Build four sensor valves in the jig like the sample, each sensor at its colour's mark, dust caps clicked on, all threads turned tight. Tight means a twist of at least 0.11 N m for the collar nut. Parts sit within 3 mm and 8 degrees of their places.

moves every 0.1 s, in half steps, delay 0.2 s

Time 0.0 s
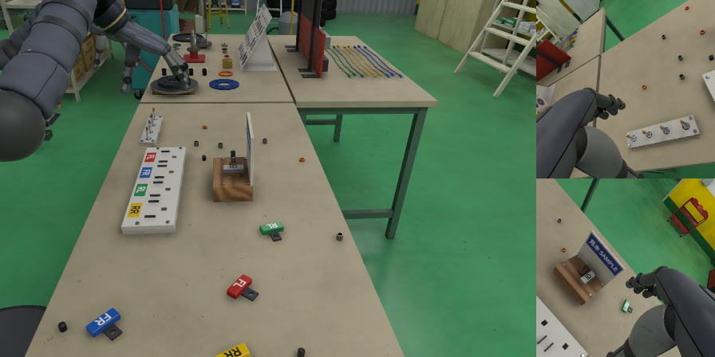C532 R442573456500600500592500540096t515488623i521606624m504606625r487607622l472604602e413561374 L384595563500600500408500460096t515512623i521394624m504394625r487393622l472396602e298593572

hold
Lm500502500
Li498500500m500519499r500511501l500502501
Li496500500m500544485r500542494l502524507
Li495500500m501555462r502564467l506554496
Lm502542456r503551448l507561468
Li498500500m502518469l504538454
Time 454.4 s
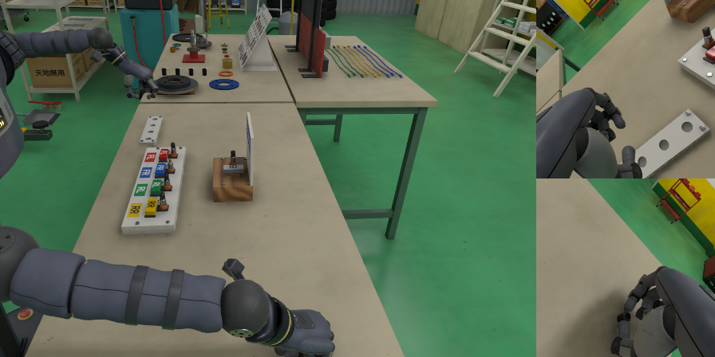C532 R520657358505600503591494540005t517532607i518560609m506544574r490540566l479539559e419594343 L399627572505600500400505502014t517473606i518433608m507456574r490460566l479461560e293588577

Rt501505497i501494496m500500499r500501499l500500499
Rt502512493i503489492m500500497r500500497l500500498
Rt502516491i503485490l501500497
R500494500m500500497r500500497
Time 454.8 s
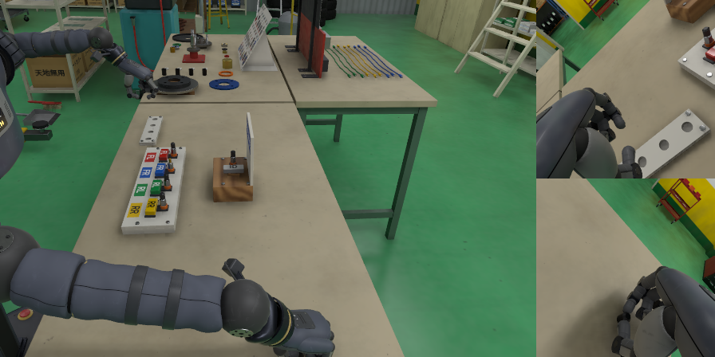C532 R520657358505600503591494540003t517533606i518557608m506544574r490540566l479539559e419594343 L399627572505600500400505502014t517473606i518433608m507456574r490460566l479461560e293588577

R500486500t502516492i499484490m500500497r500500497l501501497
R499472502m500500497r500500497
R497460505t502516491m500500497r500500497l500500498
R488442516m500500497r500501497l500500498e487466476
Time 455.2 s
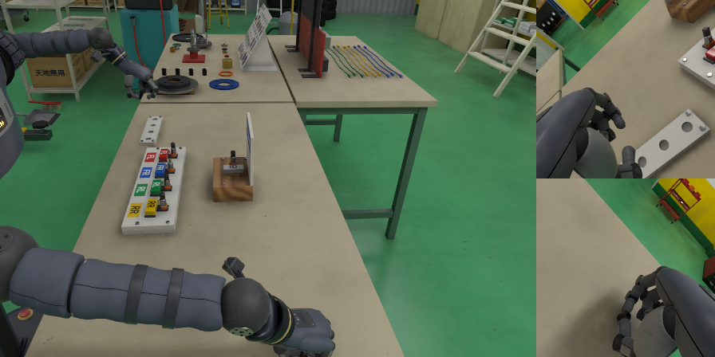C532 R520656358505600503591494540001t518534606i519557608m506544570r490540562l479539556e419593343 L399627572505600500400505502014t517473606i518433608m507456574r490460566l479461560e293588577

R478430531e479458469
R467430555m500500497r500501498l500501498
R454442575500500500500
R447458587
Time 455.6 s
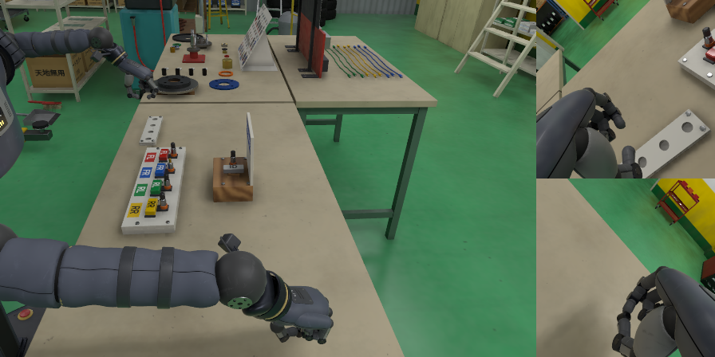C532 R518644361505600502591494540001t518534606i519556608m506544566r490541558l479540553e416587338 L399626572505600500400505502014t517473606i518433608m507456574r490460566l479461560e293588577

R444472592m500501498r499501499l500501499
R442484596
R440492597
R440496597i504483489r500501499l500501499
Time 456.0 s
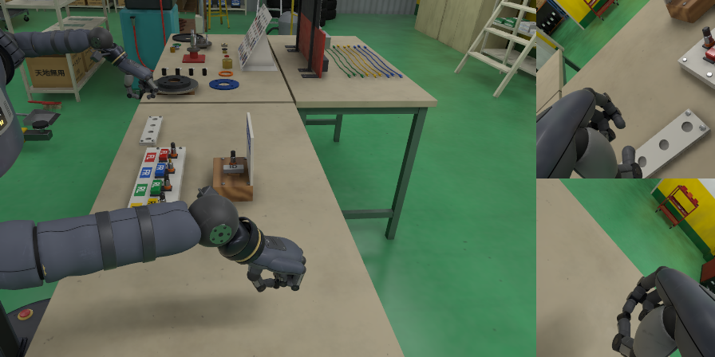C532 R505634381506600502591494540001t518534606i519556608m506545563r490541557l478541552e411582332 L399627572505600500400505502014t517473606i518433608m507456574r490460566l479461560e293588577

R440498597e513496510
R442500598
R443500597
R440500597
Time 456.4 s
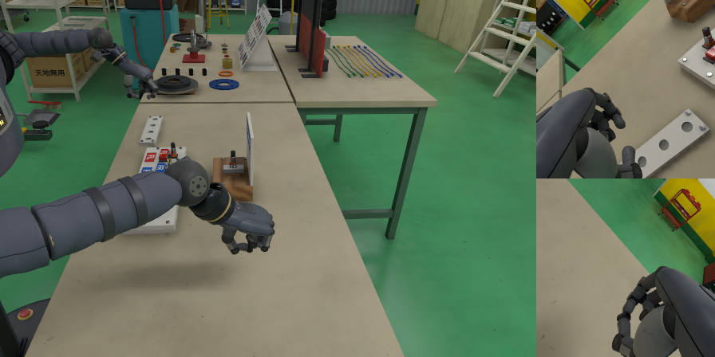C532 R494633399506600502591494540002t518534606i518556609m506545562r490542556l478542551e411582333 L399627572505600500400505502014t517473606i518433608m507456574r490460566l479461560e293588577

R440500597
R440500597
R442500596e541508548
R442500596e544506558
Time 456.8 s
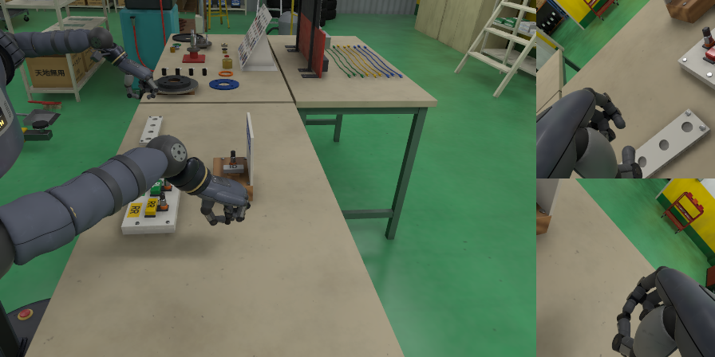C532 R482633420506600502591494540002t518534606i518556609m506545562r490542556l478542551e417584338 L399626572505600500400505502014t517473606i518433608m507456574r490460566l479461560e293588577

R440500597
R440502597
R442500596
R442500596e540512588
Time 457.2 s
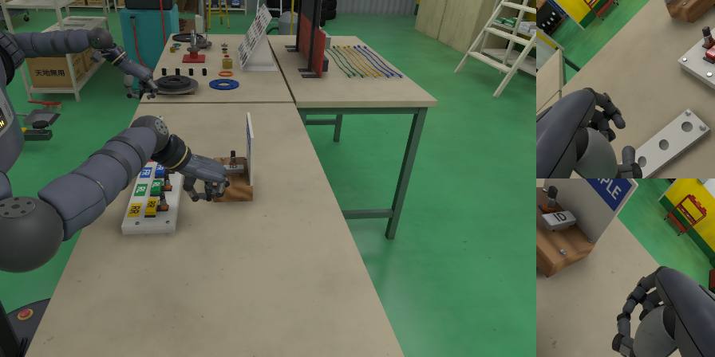C532 R469633441506600502591494540002t518534606i518556609m506545562r490542556l478542551e426586350 L399627572505600500400505502014t517473606i518433608m507456574r490460566l479461560e293588577

R440500597e537508593
R440500597e531510603
R442504596e523514603
R442508596e516514608
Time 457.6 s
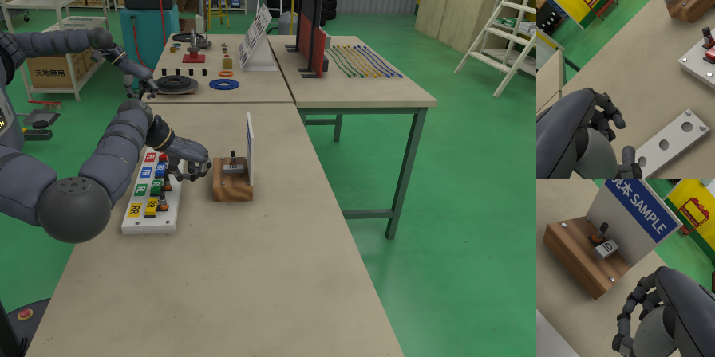C532 R457633462505600503591494540002t518534606i518556609m506545562r490542556l478542551e435589369 L399626572505600501400505502014t517473606i518433608m507456574r490460566l479461560e293588577

R442508596e508514610
R446508589e500512603
R451510576
R466508556
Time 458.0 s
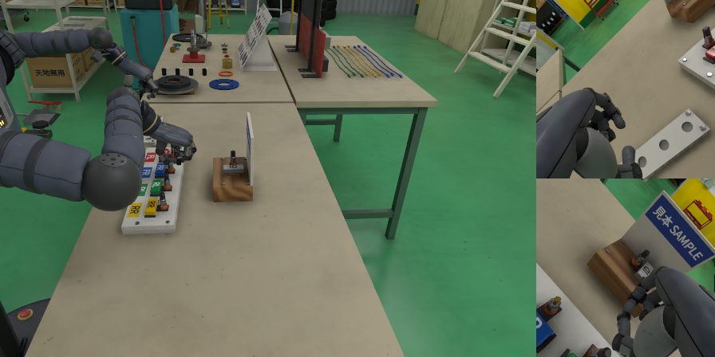C532 R444635482505600502591494540002t518534606i518556609m506545562r490542556l478542551e439592392 L399626572505600501400505502014t517473606i518433608m507456574r490460566l479461560e293588577

R478504536
R488502516
hold
R500500500
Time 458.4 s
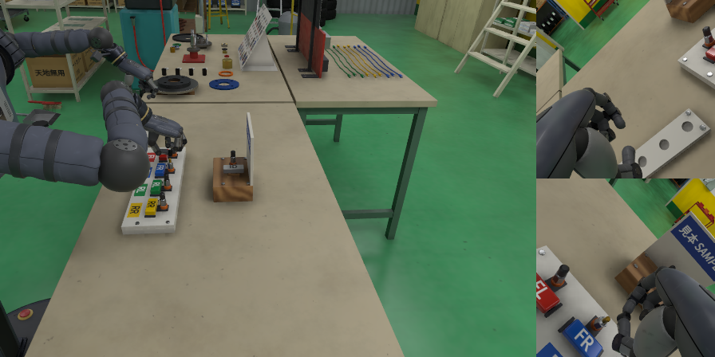C532 R436636495505600502591494540002t518534606i518556609m506545562r490542556l478542551e437594407 L399627572505600500400505502014t517473606i518433608m507456574r490460566l479461560e293588577

hold
hold
R500508504
R498514508
R499514506
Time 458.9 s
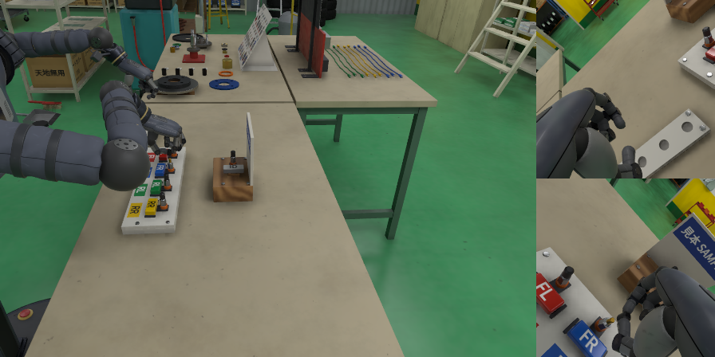C532 R436636496505600502591494540002t518534606i518556609m506545562r490542556l478542551e437594408 L399627572505600500400505502014t517473606i518433608m507456574r490460566l479461560e293588577

R499510502
R500510500
R501510498t501516492i504483488r500501500
R501512498
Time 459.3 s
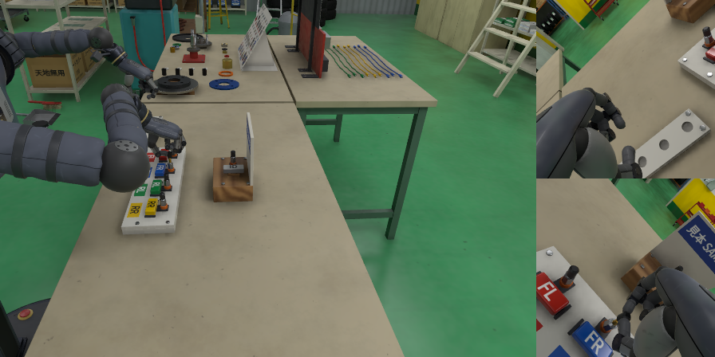C532 R436639497505600502591494540002t518534606i518556609m506545562r490542556l478542551e437596409 L399627572505600500400505502014t517473606i518433608m507456574r490460566l479461560e293588577

R500514500
R500514500
R500514500
R500514500
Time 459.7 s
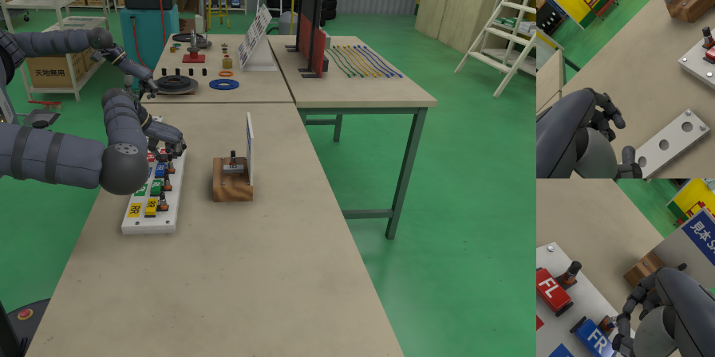C532 R436642497505600502591494540001t518534606i518556609m506545562r490543556l478542551e436597409 L399627572505600500400505502014t517473606i518433608m507456574r490460566l479461560e293588577

R500518500
R500518500
R500516500499498502500
Re501498498
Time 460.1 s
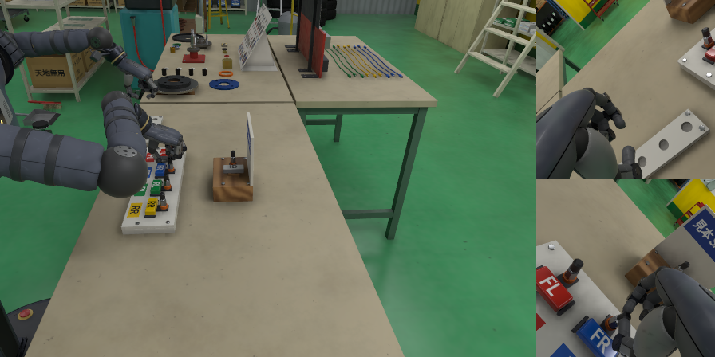C532 R436643497506600503591493540002t518534606i518556608m506545562r490543556l478542551e436598408 L398626571506600501400506502014t517473606i518433608m507456574r490460566l479461560e293588577

hold
hold
R500506500
R500498500
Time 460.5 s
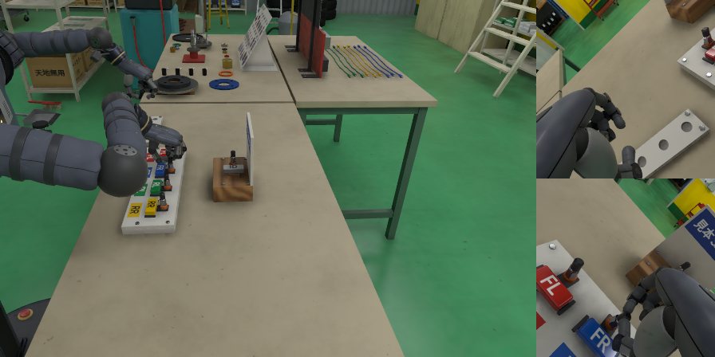C532 R436643497506600503591493541002t518534606i519556608m506545562r490543556l478542551e436598408 L398626571506600501400506502014t517473606i518433608m507456574r490460566l479461560e293588577

R500494500
R500492500
hold
R498496499
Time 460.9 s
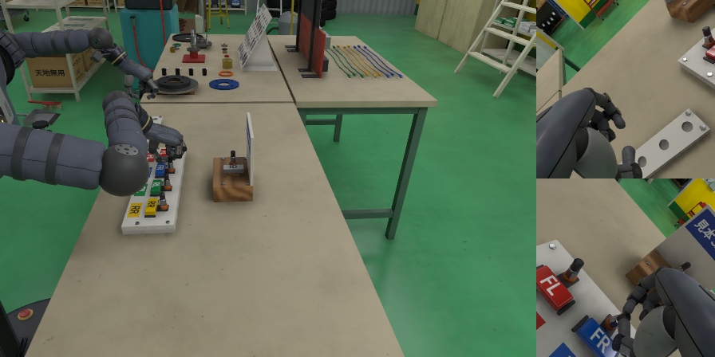C532 R436643497505600502591495541002t518534607i518556608m506545562r490543556l478542551e436597408 L399627572505600500400505502014t517473606i518433608m507456574r490460566l479461560e293588577

hold
hold
R500502500
R500506500
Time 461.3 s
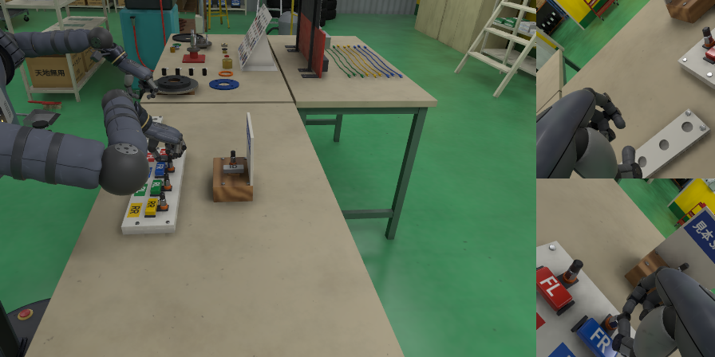C532 R436642497505600503591494541002t518534607i518556608m506545562r490543556l478542551e436597408 L399626572505600500400505502014t517473606i518433608m507456574r490460566l479461560e293588577

R500508500
R500506500
hold
hold
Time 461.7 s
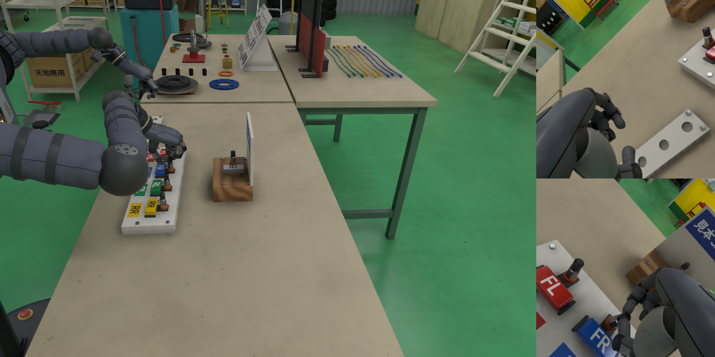C532 R436643497505600502591494541002t518534607i518556608m506545562r490543556l478542551e436598408 L399626572505600500400505502014t517473606i518433608m507456574r490460566l479461560e293588577

Rt500508496i502491495
Rt500500501i500499500
Rt500498500i500501500
R500504500500502500500t500497500i499503500
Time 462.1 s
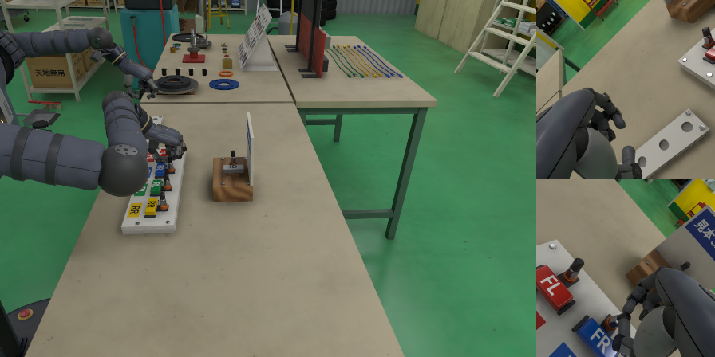C532 R436643497505600503591494541002t518534606i519556608m506545562r490543556l478542551e436598408 L399626572506600500400506502014t517473606i518433608m507456574r490460566l479461560e293588577

Rt500496501i499504500
R500500500500500500500t500493500i499510499m500499503r500499502l500499501
R500490500500498500500t499486501i498516499m500499506r500500504l501497503
R500478500t497488500i498515499r500499505l500499504
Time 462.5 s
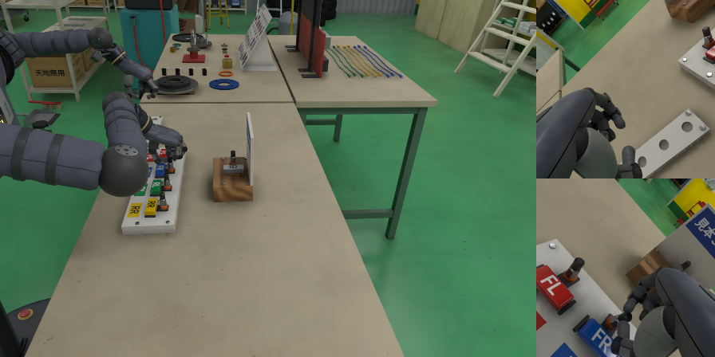C532 R436644497505600503591494540006t518531607i518559609m506545562r490543556l478542551e436598408 L399627572505600500400505502014t517473606i518433608m507456574r490460566l479461560e293588577

R501460498500498500500m500500506r500499503l500499503
R499442497500496500500t499498499m500500506r500497504l501499506
R501424491500494500500m500500505r500498504e512456491
R503410483500490500500m500500503r500499504e514444485
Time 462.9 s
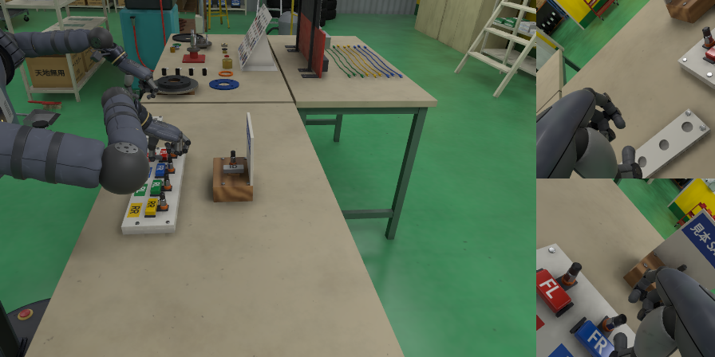C532 R436637497505600503591494542028t515517607i516576608m506544570r490542561l478540555e437594408 L399627572505600500400505502014t517473606i518433608m507456574r490460566l479461560e293588577

R506408466500486500500
R509418447500486500500m500500501r500500502
R514446424500486500500r500500501
R516476409500484500500
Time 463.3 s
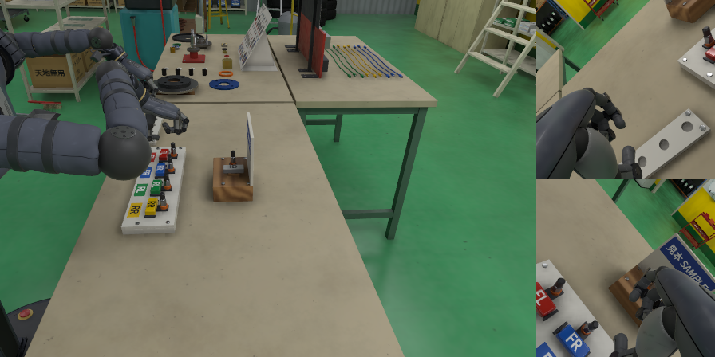C532 R436621493505600503588494548028t516517607i516577608m506544574r490540565l479539559e439586404 L399627572505600500400505502014t517473606i518433608m507456574r490460566l479461560e293588577

R516496409500486500500
R514504420499490502500e486498405
R509506442
R506506464
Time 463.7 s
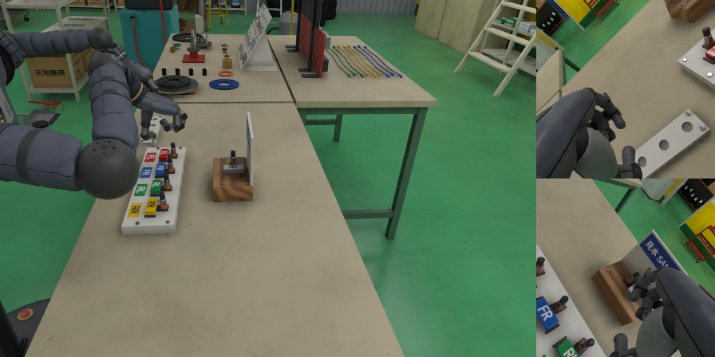C532 R439614476505600504582493557028t516517607i516577608m506544574r490540566l479539559e439584383 L399626572506600500400506502014t517473606i518433608m507456574r490460566l479461560e293588577

R503504483500498500500
R501504494
hold
R500500500
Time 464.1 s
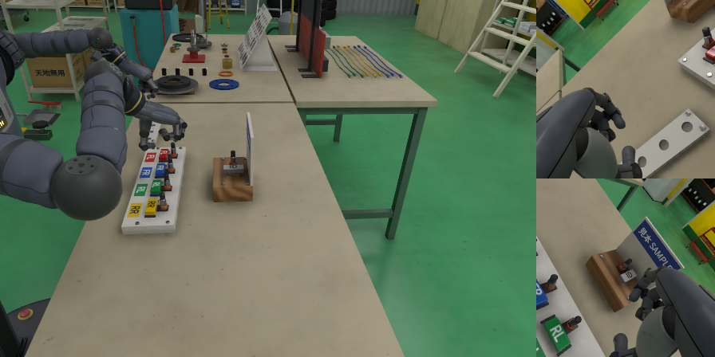C532 R441615467505600504581494559028t516517607i516577608m506544574r490540566l479539559e437584372 L399626572506600500400505502014t517473606i518433608m507456574r490460566l479461560e293588577

hold
hold
hold
hold
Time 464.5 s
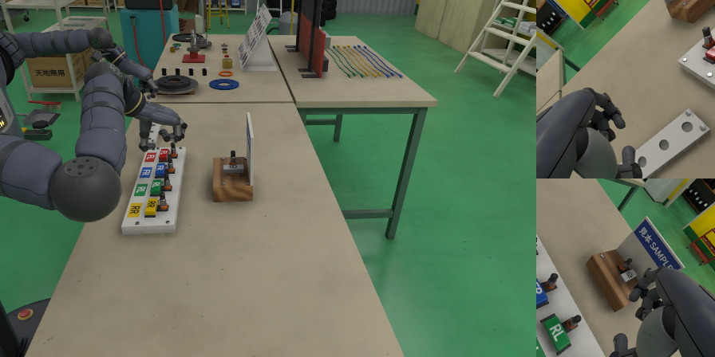C532 R441615467505600504580494559028t516517607i516577608m506544574r490540566l479539559e437584372 L399626572505600500400505502014t517473606i518433608m507456574r490460566l479461560e293588577

hold
hold
hold
hold
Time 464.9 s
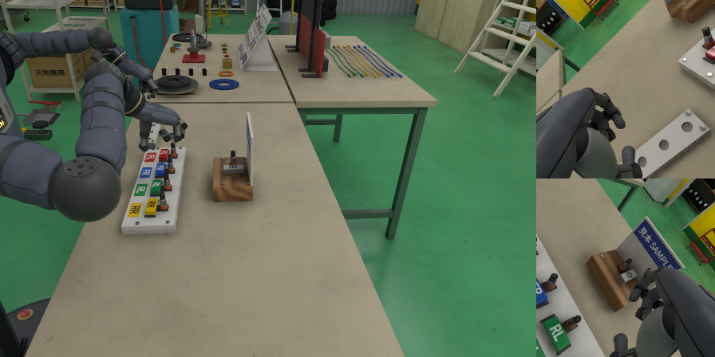C532 R441615467505600504581494559028t516517607i516577608m506544574r490540566l479539559e437584372 L399627572505600500400505502014t517473606i518433608m507456574r490460566l479461560e293588577

done
